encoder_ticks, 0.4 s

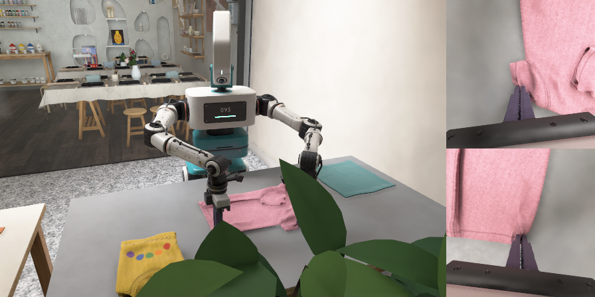R joints 88 19 -98 63 92 -82 -51, 577 -134 795, 0 0 -100, 100 9 0, 3. L joints 81 20 -81 54 80 -89 -51, 606 182 795, 0 0 -100, -100 -9 0, 2. Torso joints 283. Base. Camera 1429 -323 1478, -90 22 -38, 24 97 0
3051,2268,938,2766,3097,1118,1462,3,2965,2280,1121,2666,2957,1038,1464,2,283,0,0,2048

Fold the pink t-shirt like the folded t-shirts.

3055,2280,939,2790,3094,1120,1474,5,2973,2299,1126,2708,2956,1026,1486,0,283,0,0,2048
